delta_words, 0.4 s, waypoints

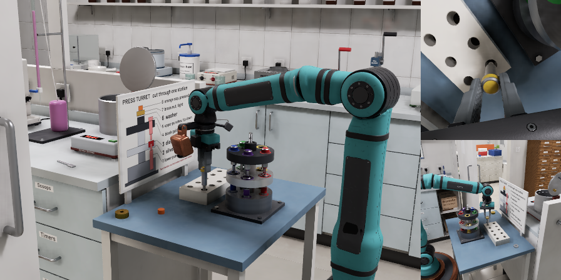R -14 522 1618, 0 100 0, 57 0 -82, 25. Camera 1442, 0 26 97, 100 -1 0

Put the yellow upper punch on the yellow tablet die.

R right 16 up 155 near 3 ccw 2 close 23
